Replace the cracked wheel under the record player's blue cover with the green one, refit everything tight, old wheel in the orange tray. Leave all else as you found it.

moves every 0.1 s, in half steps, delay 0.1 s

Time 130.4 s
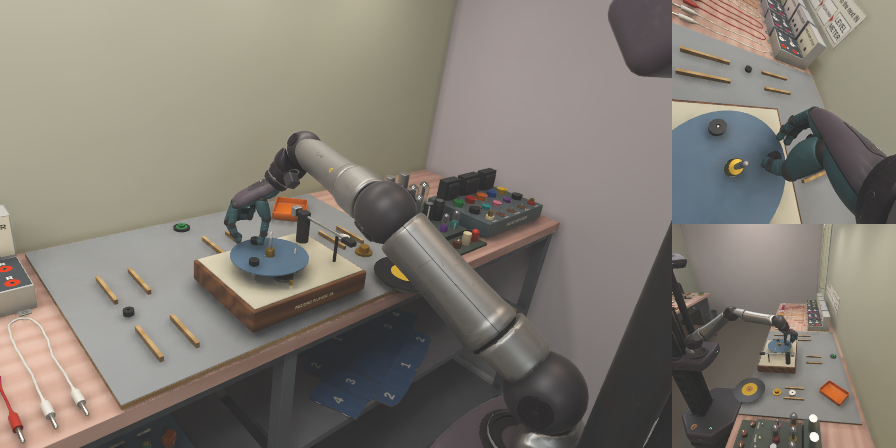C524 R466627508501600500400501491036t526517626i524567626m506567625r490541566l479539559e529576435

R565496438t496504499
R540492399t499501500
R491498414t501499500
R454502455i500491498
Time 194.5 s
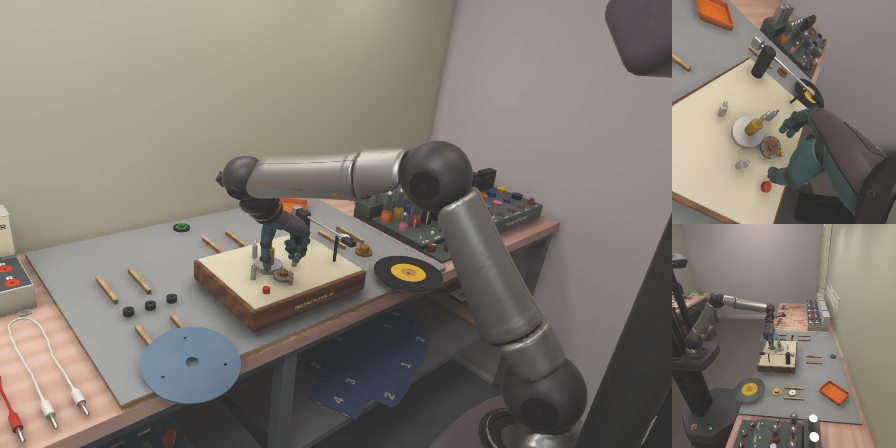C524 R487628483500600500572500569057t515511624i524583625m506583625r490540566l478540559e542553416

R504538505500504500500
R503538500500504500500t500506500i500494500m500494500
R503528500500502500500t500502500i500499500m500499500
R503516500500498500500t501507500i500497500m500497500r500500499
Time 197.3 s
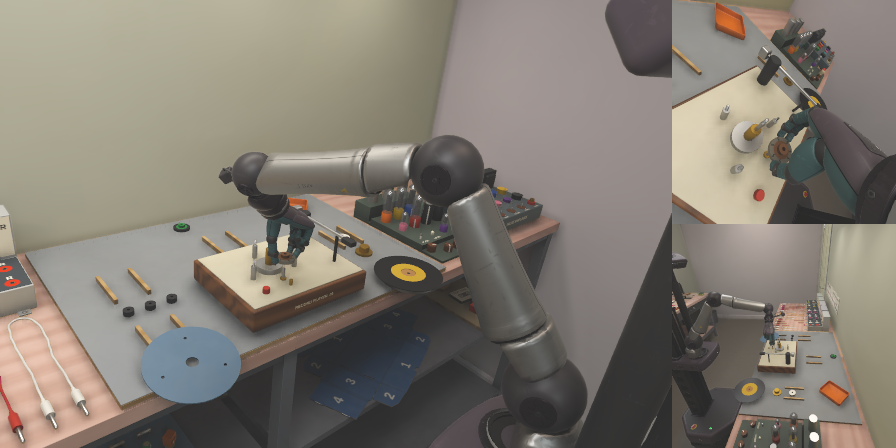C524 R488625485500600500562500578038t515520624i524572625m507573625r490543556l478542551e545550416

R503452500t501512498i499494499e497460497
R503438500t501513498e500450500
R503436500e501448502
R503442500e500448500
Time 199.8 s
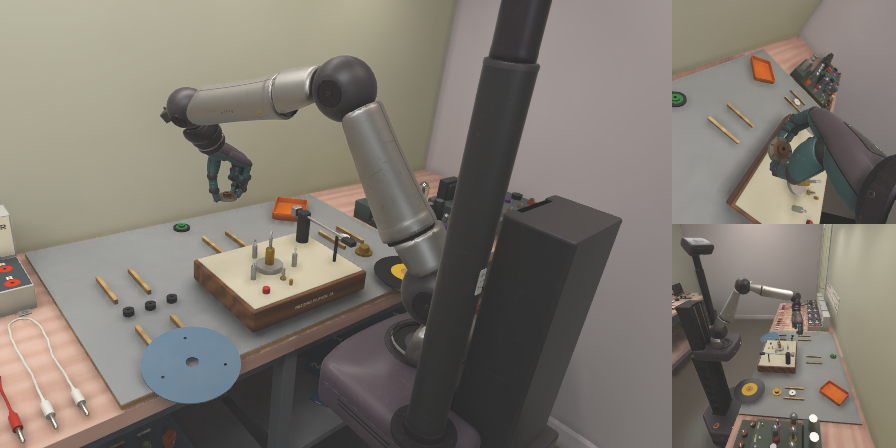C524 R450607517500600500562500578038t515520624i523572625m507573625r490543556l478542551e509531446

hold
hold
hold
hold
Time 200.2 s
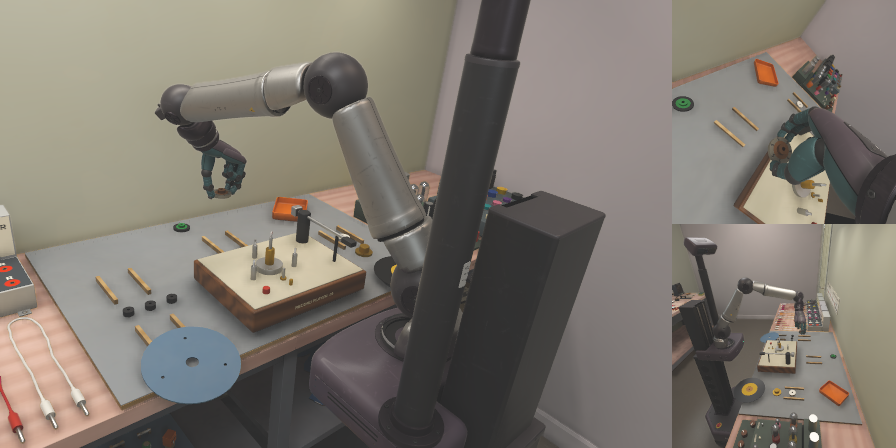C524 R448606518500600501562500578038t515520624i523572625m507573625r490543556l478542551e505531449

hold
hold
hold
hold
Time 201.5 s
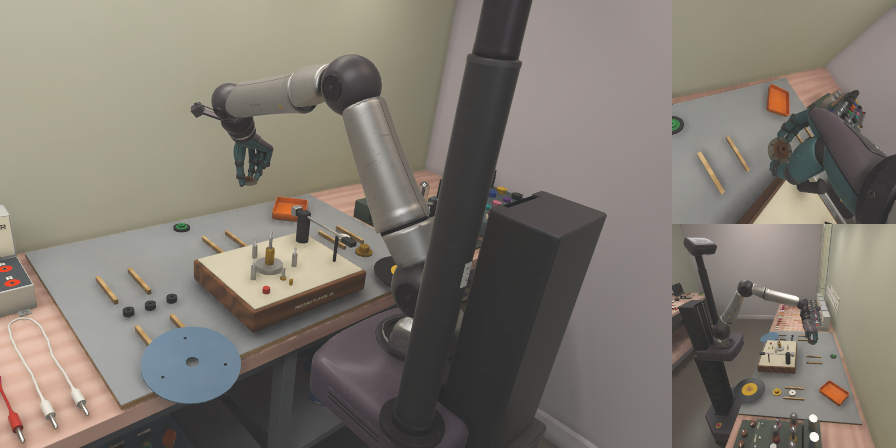C524 R460608551501600500534500594038t515520624i523572625m507573625r490543556l478542551e512532462

R562510649501456502500e563544606
R563524648501456502500e568558613
R561544642501460502500e571574616
R558570629501464502500
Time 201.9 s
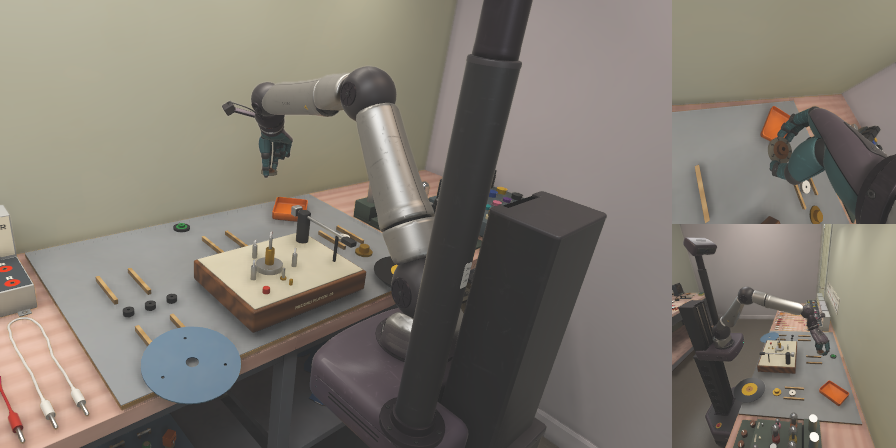C524 R470610576501600500509500600038t515520624i523572625m507573625r490543556l478542551e522539479

R552594615500470503500e556602604
R548610601500474503500e544610591
R542616588501478502500e537616581
R533604571501482502500e530608564
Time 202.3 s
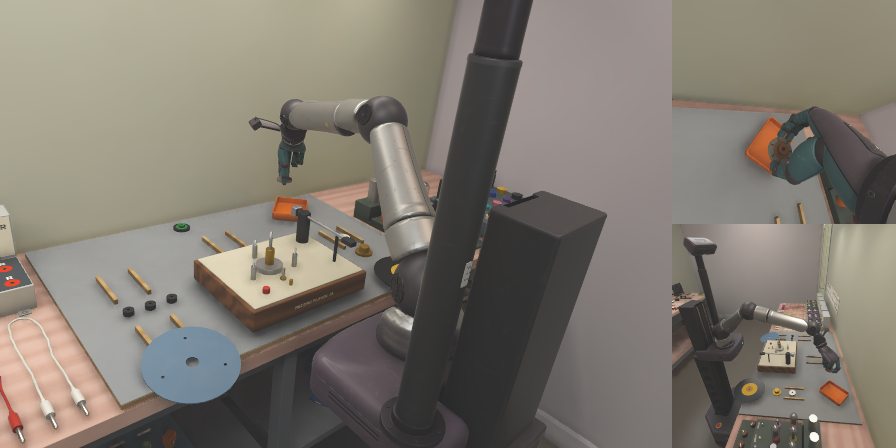C524 R479624597500600499489501599038t515520624i523572625m507573625r490543556l478542551e531555497

R526586553501486502500e520594549
R517552533
hold
hold
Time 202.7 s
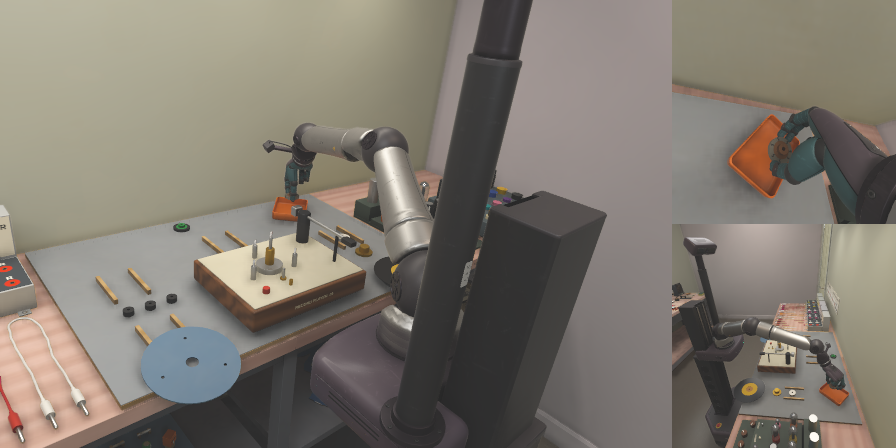C524 R484640608500600499480501598038t515520624i523572625m507573625r490543556l478542551e535571506

hold
hold
hold
R499498496
R498498494
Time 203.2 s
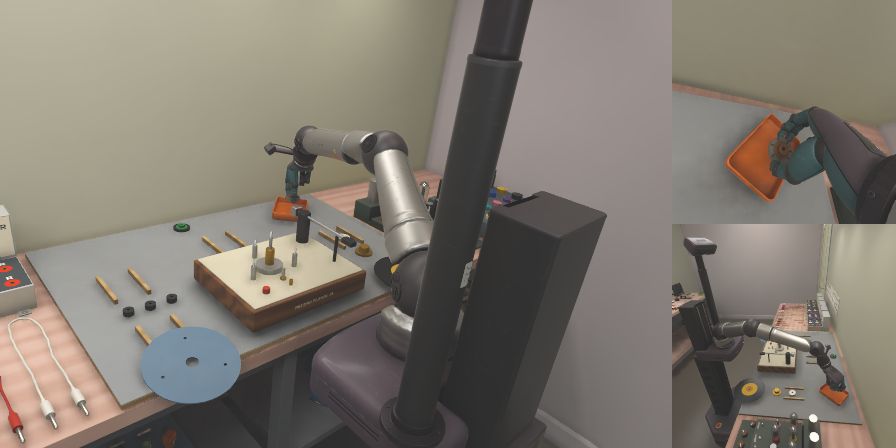C524 R484641609500600500480500598038t515520624i523572625m507573625r490543556l478542551e535572506

hold
hold
hold
R500510497
R500524497
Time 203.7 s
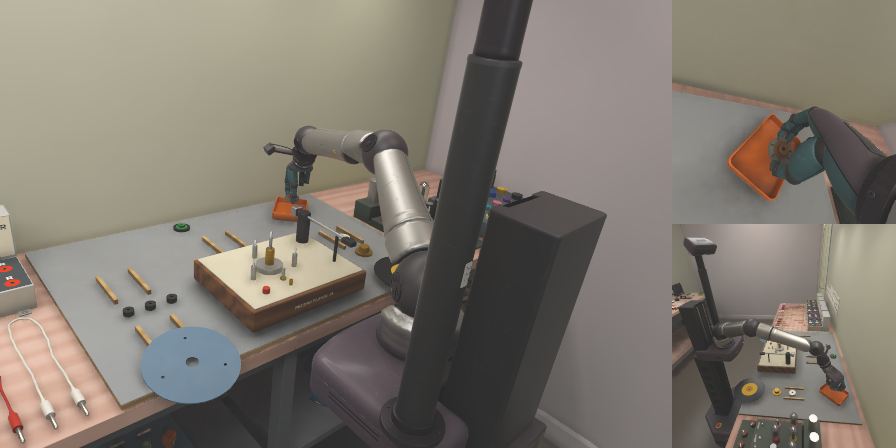C524 R484641608500600500480500598038t515520624i523572625m507573625r490543556l478542551e535571506

R500538497
R500542497
R500542497
R500538497
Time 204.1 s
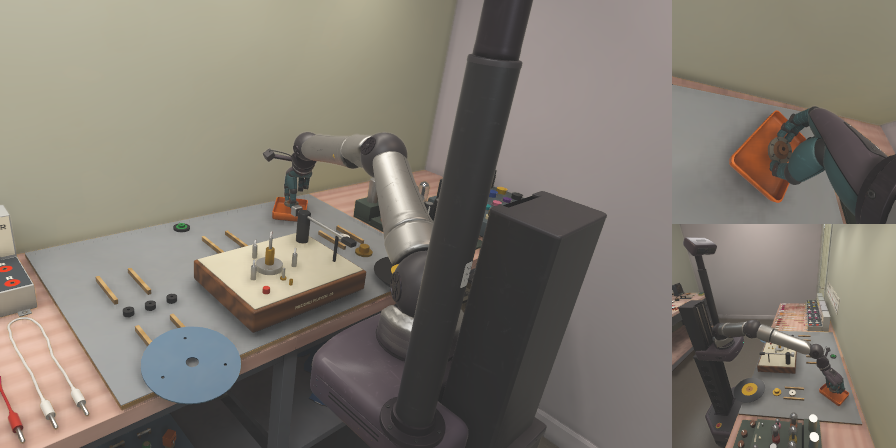C524 R484646608500600500480500598038t515520624i523572625m507573625r490543556l478542551e535574507

R500526497
R500512497
hold
hold
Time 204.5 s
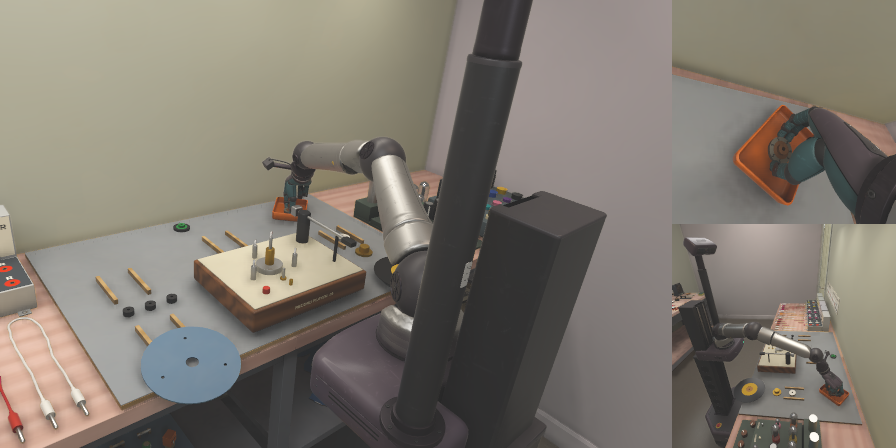C524 R484651608500600500480500598038t515520624i523572625m507573625r490543556l478542551e535576507

hold
R500500497500502500500t501509498i500496499m499496499
R500498497500506500500t500503500i500499500m500499500
Rt500499500i500501500m500501500
Rt500497500i500503500m501503500
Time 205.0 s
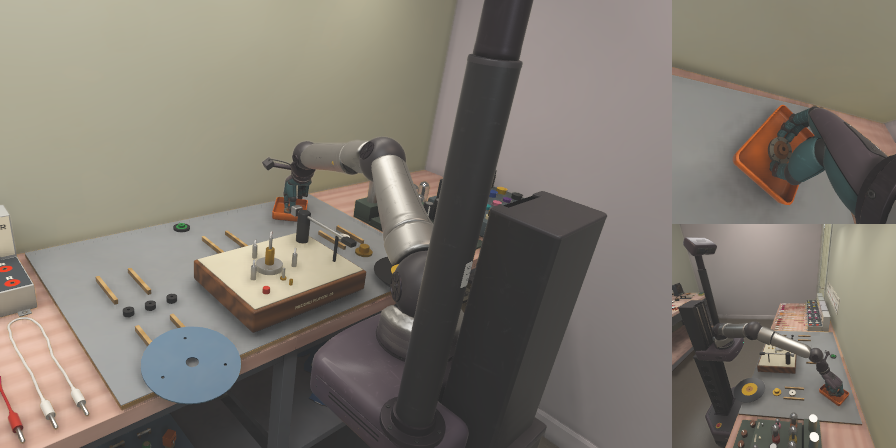C524 R484651608499600500481500598039t515519624i524573625m506574625r490543556l478542551e535576507

Rt500497500i500504500m500504500
R502496499m500503500
R502480499m500502500
R502462499
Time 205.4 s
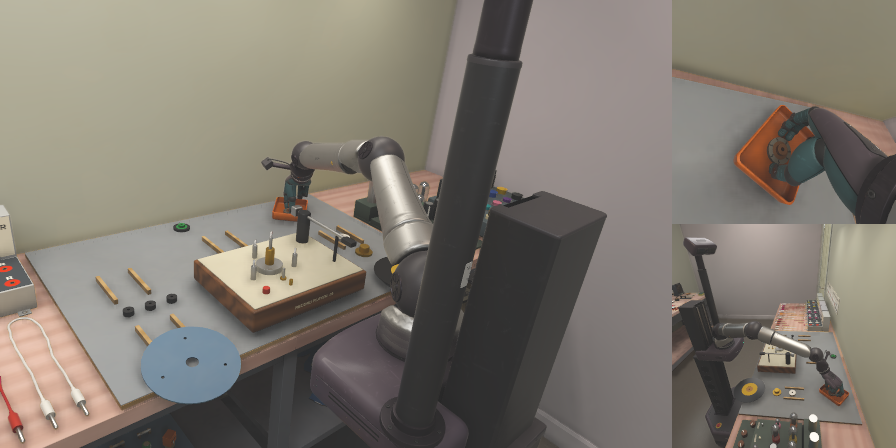C524 R483651608500600500483500598045t515516624i524576625m506577625r490543556l478542551e534576507

R503446497i500501500r500498504l500498504
R502444496r500499504l500499503
R500460497r500498507l501498506
Rl501500503
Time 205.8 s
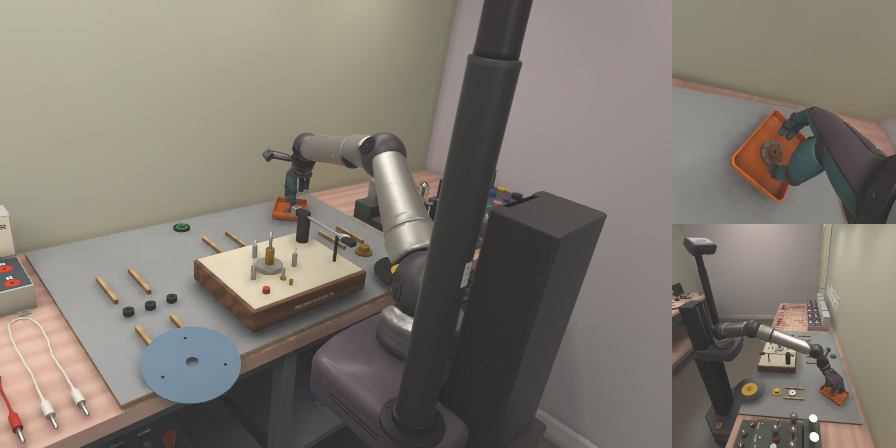C524 R484644608500600500483500598047t515516624i524577625m507578625r490541559l478540553e535573506

Rr500500503l500500503
Rr500500502l500500502
Rr500500502
hold
Rt500497501i499504501m499495498l500500501
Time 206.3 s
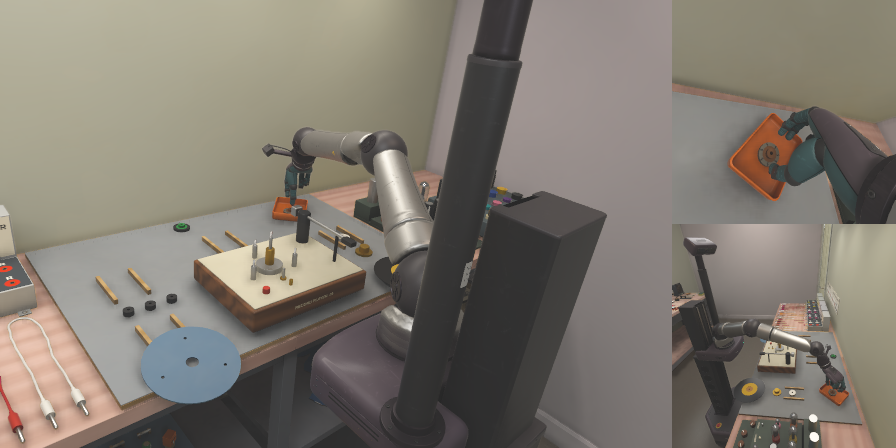C524 R484642608500600500483500598047t515516624i524577625m507578625r490540565l478540558e535572506

Rt500489501i497514501m498483488
Rt500480500i495522500m499470471
Rt500477498i494522497m501473457l501499501
Ri494513497m501487467r500500501
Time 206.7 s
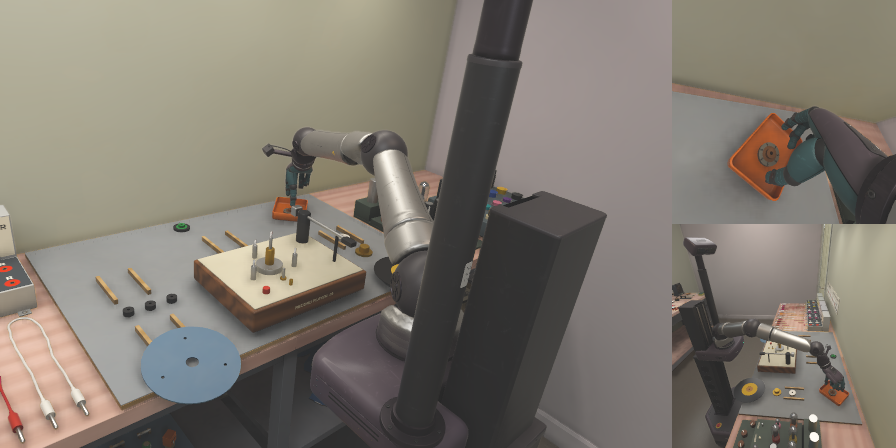C524 R484642608500600500483500598059t515500625i520597627m505552603r490540565l478540559e535572506

Rt500492498m501496481
Rm500499493
hold
hold
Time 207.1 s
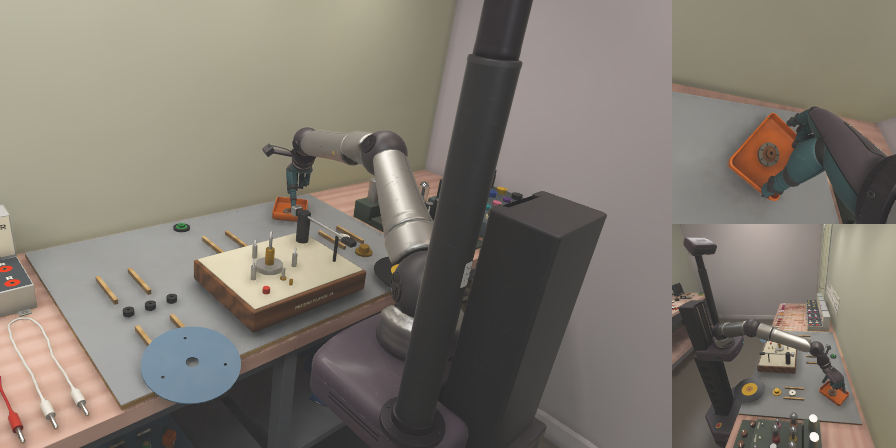C524 R484642608500600500483500598071t515488623i515605624m506544575r490540566l479539560e535572506

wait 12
R492484475t500513501i500492501
R479468450t500516500i500488501
R458450418500496500500t500514497i500488500e497414459
R437444399500490500500t500510492i500493498e487410451
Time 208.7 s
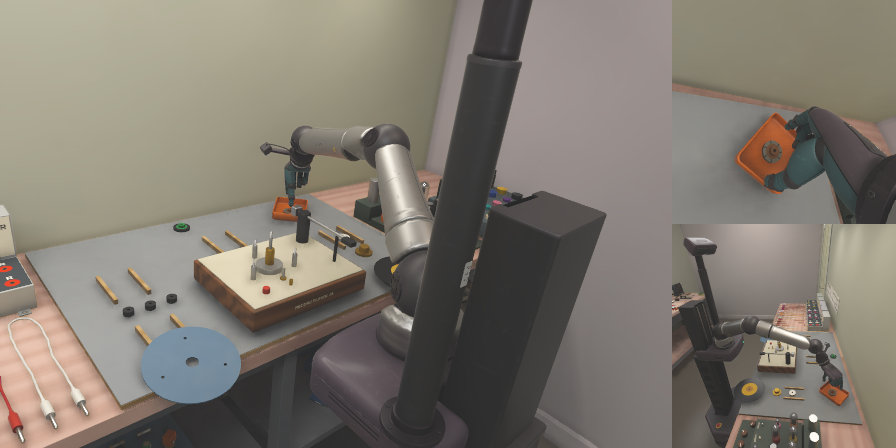C524 R482639604499600500483500598052t515502624i515594626m506543575r490540566l479539560e536568505

R407454395500476500500t500505494i500490487
R385470403500462500500t500503495i500495493
R367486413500450500500t500505492i500497493
R359494422500444500500t500504495i500499498
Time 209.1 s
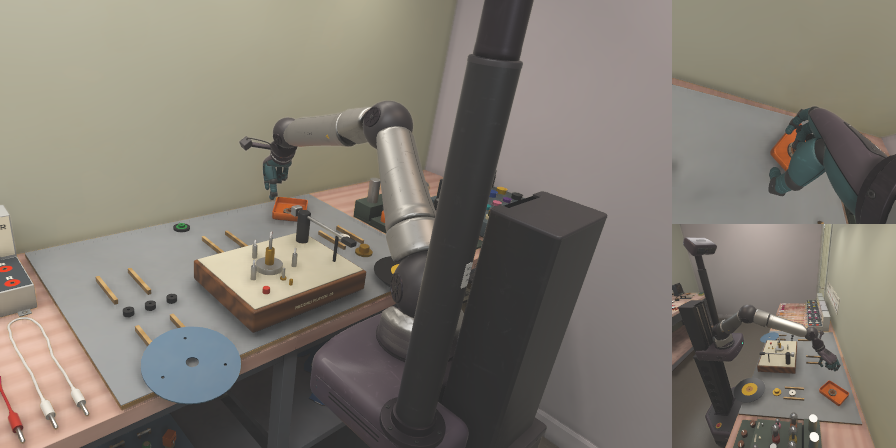C524 R466632587500600500468500595039t515510616i515584617m506543575r490540566l479539560e534555497

R356498425500442500500t500504499i501496499m500500499r500500499l500501499e461532509
R356498425500442500500t500500498i500498495r499500500e459546516
R358504426500446500500t500502499i500498500r500500499l500500499e450560518
R360514432500450500500t500506498i500496500m500500497r500500497l500500498e439572517
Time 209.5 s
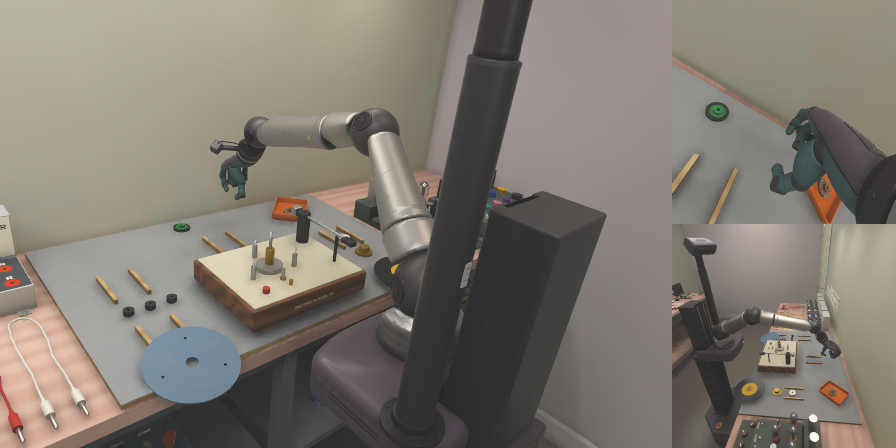C524 R441632574500600500438500578033t515514611i515580613m506543574r490540566l479539559e528559498

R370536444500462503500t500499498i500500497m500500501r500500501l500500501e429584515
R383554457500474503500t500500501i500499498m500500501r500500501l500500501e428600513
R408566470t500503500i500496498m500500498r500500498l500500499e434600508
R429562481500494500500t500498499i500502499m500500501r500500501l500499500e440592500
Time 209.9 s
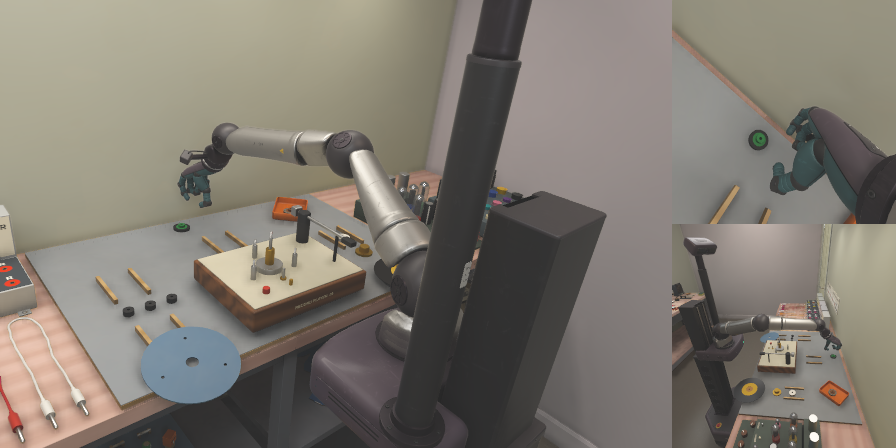C524 R418638564500600500422500563031t515515611i515578612m506543574r490540566l479539559e517572501

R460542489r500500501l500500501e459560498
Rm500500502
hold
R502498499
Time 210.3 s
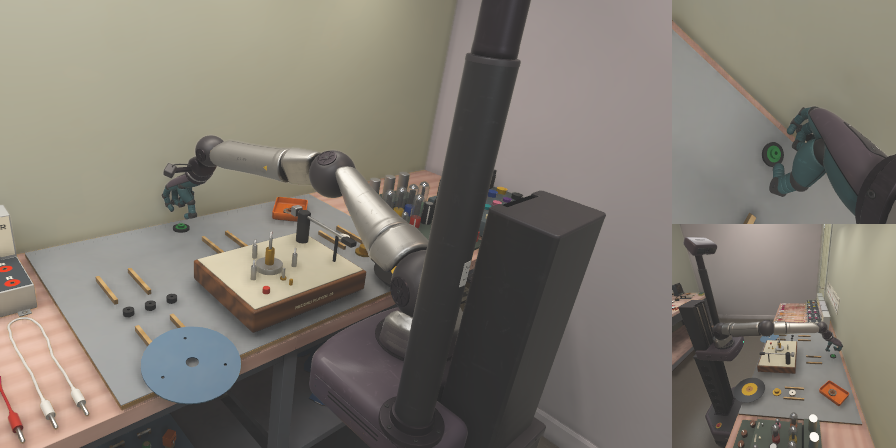C524 R411645563500600500421501562033t515514609i515580610m506543574r490540566l478539560e510584501

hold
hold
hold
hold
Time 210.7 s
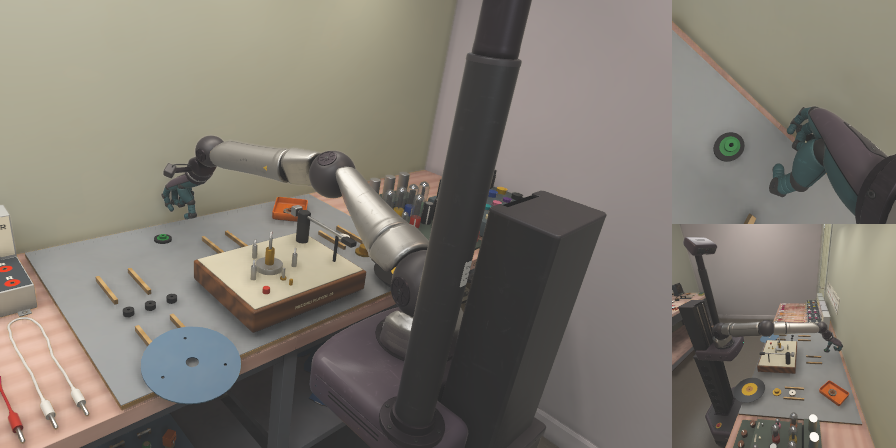C524 R411645563500600500422500562034t515513609i515581610m506543574r490540566l478539560e510584501

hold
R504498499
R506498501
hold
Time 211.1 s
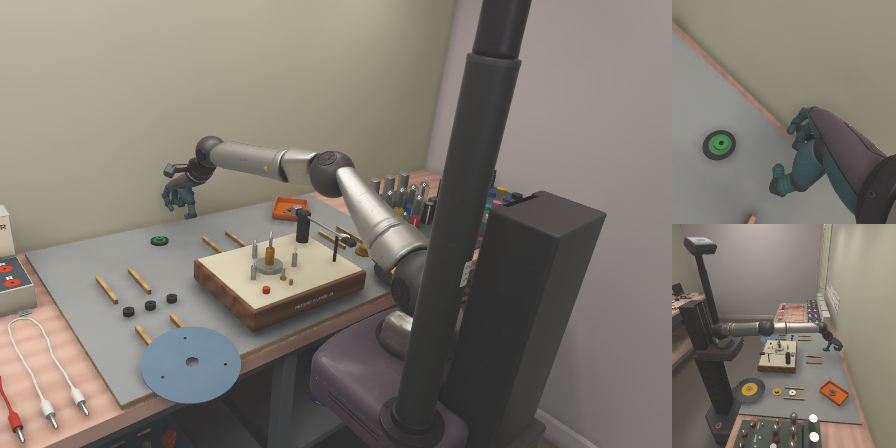C524 R411645563500600500422500562034t515513609i515581610m506543574r490540566l478539560e510584501

hold
hold
R495502478
R488508458
R481512437
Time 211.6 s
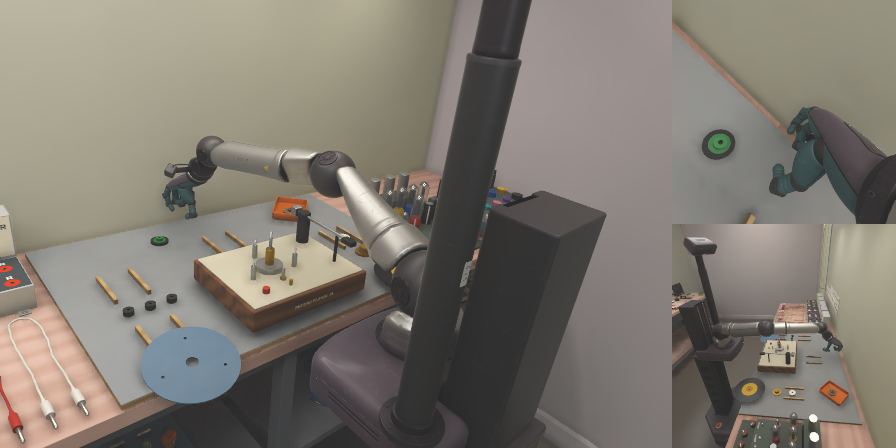C524 R411645563500600500422500562034t515513609i515581610m506543574r490540566l478539560e510584501

R479514431
R478514430
R476516431
R481516440
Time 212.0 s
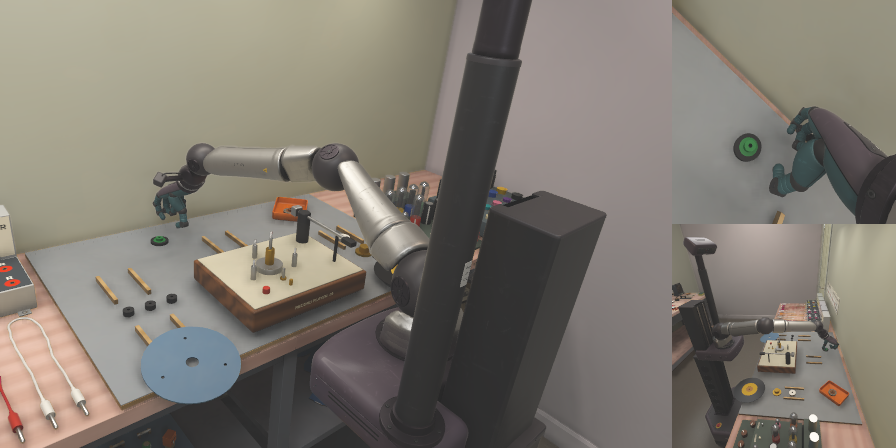C524 R408648552500600500422500562034t515513609i515581610m506543574r490540566l478539560e511580500

R485520450
R492524468
R497530484
R501532494500502500500
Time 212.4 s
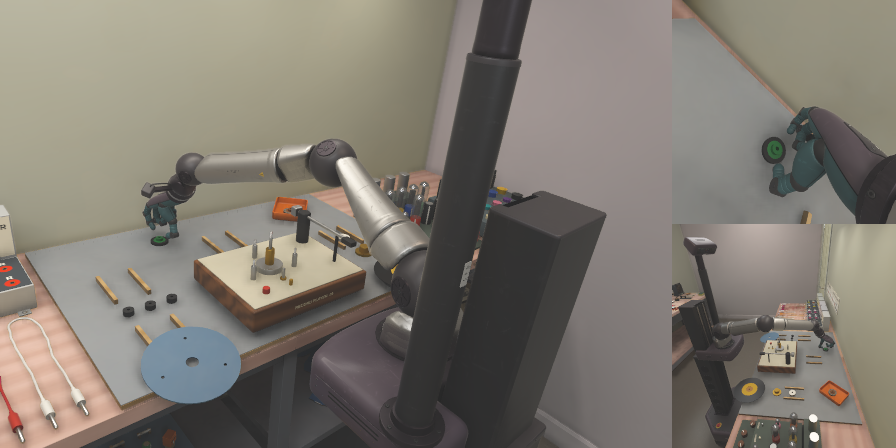C524 R404651543500600500422500562034t515513609i515581610m506543574r490540566l478539560e509577499

R503530500500504500500t501505497i501494497
R503520500501502502500t501506499i500499500
R503512500i500496499m500500499r500500499l501500499
R502504499500498500500t501505499i501492499m501500500r499500500l501500500
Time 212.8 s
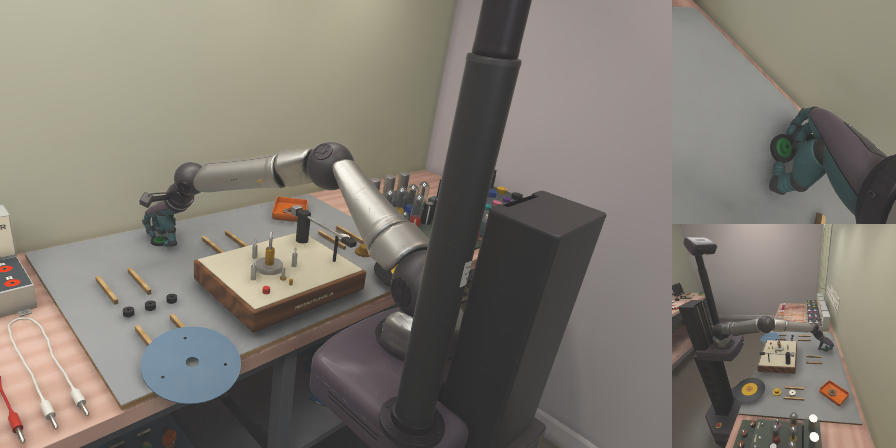C524 R404657542500600500422500563028t516517607i516577609m506543574r490540566l478539560e508579499

Rt501505499m501500500r500500501
Rt500499500i500501500r501500500
Rt499503500i500499500m500500497r500500497l500500498
Rt500507499i501495499
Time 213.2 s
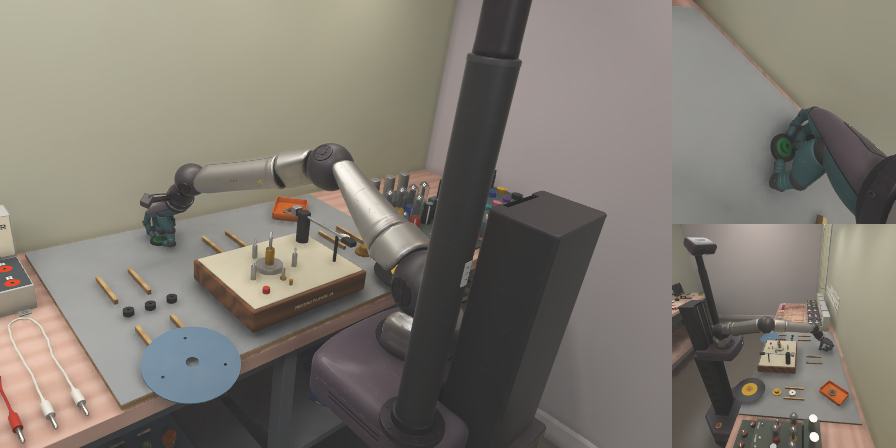C524 R404657543500600500422500563025t517519607i516574608m507543574r490540566l479539560e508580499

Rm499500497r500500497l501500497
R503502497t501510497i502490497m500500497r500500497
Rm500500497r500500497l501500497
Rm500500497r500500497
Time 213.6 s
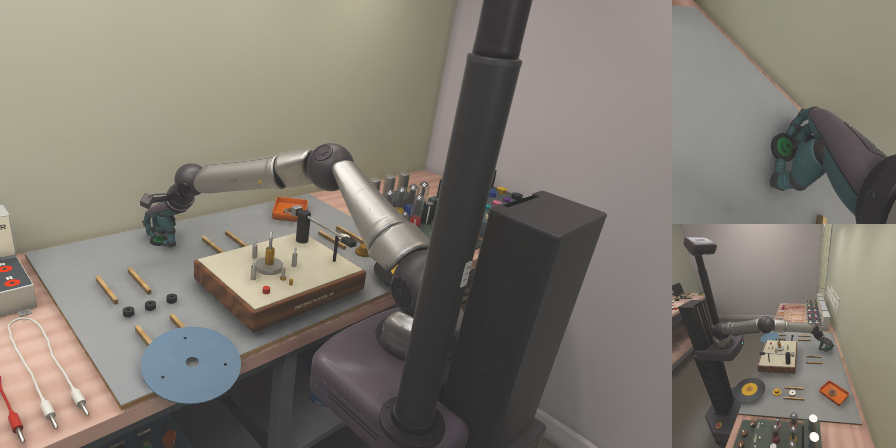C524 R404657543500600500422500563023t516521607i517574608m506543570r490540562l479539557e508580499

Rm500500497r500500497l500500498
Rm500500497r500501497l500500498
hold
Rm500500497l500501498
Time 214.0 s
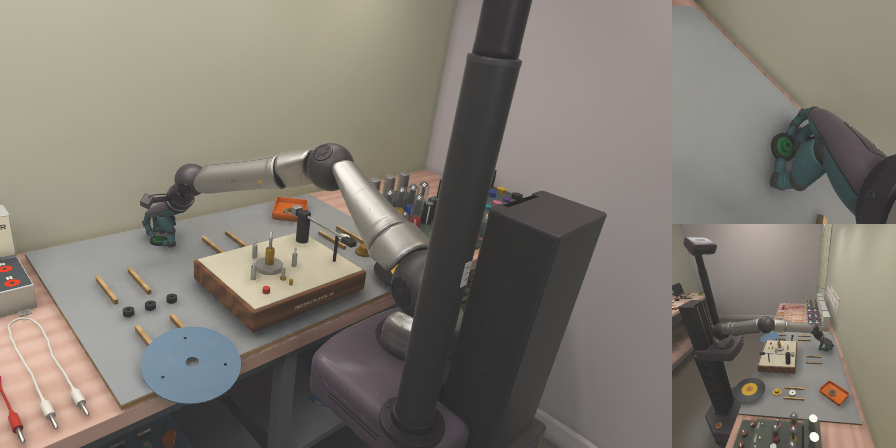C524 R404657543500600500422500563023t516521607i517574607m506544566r490540559l479539554e508580499

R503500497m500501498r499501499
R503494497
R503484497
R503466497m500501499r500501499l500501499
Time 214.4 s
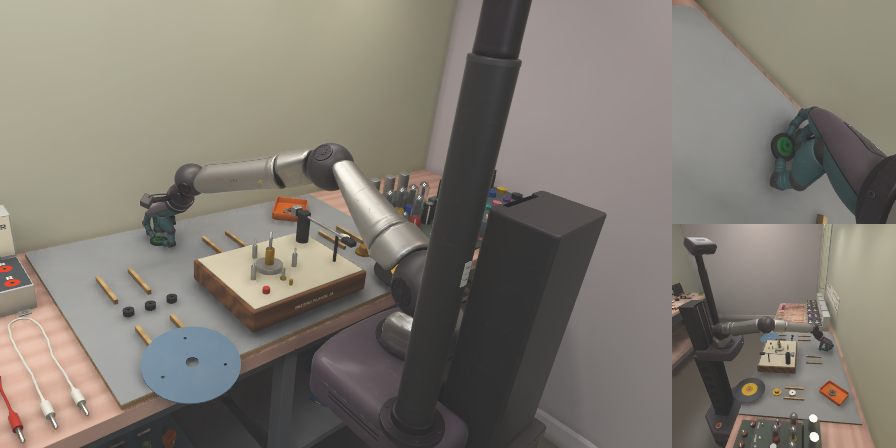C524 R404657542500600500422500562024t516521607i517574608m506544563r490541557l479540552e508580499

R504446499
R510430497500506500500
R519416492500516500500
R534394482498530501500e520410471
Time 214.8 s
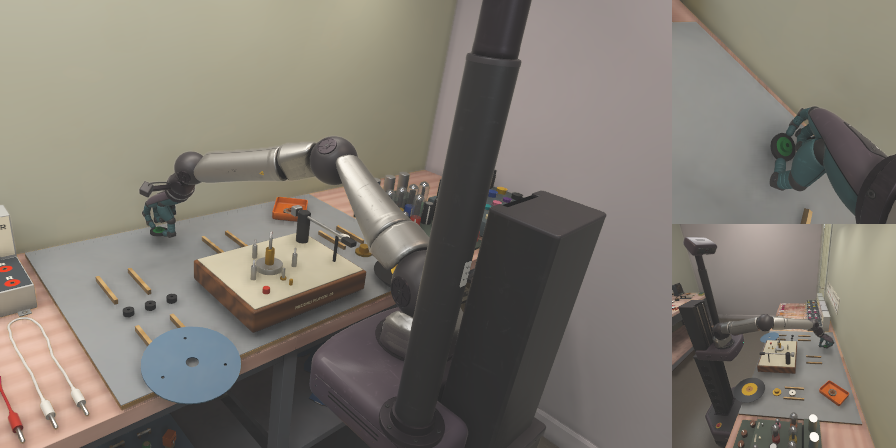C524 R405648542500600500423500564024t516521607i517574608m506545563r490542556l478541551e509576498

R549372472500544500500e524388454
R563360466500558500500e527376439
R572364461500570500500
R576386460500576500500
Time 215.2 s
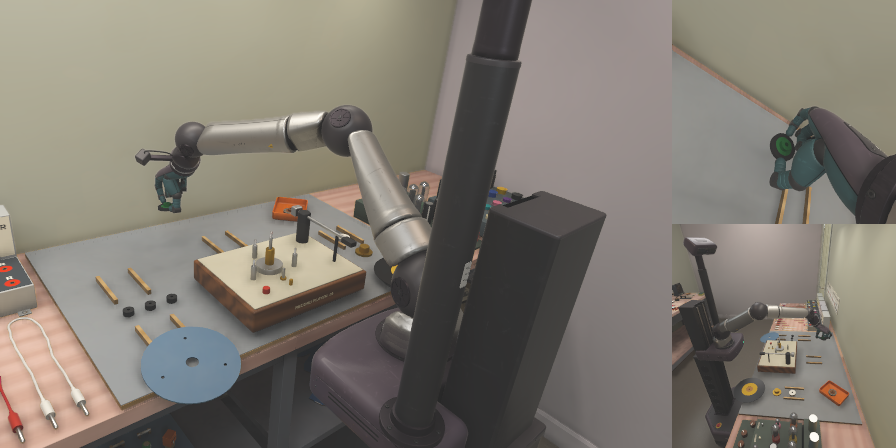C524 R413627538500600500442500582024t516521607i517574608m506545563r490542556l478541551e514558492

R578410459500580500500
R576436460499582498500
R574454461499584498500
R572470461499584498500
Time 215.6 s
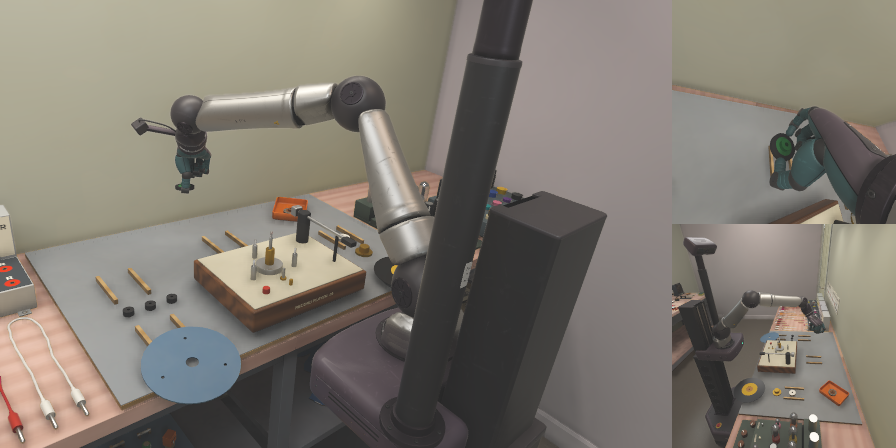C524 R426612531499600500486500599024t516521607i517574608m506545563r490542556l478541551e517543480

R572478461499582498500
R572486461499582498500
R572490461499582498500
R570494462499580498500
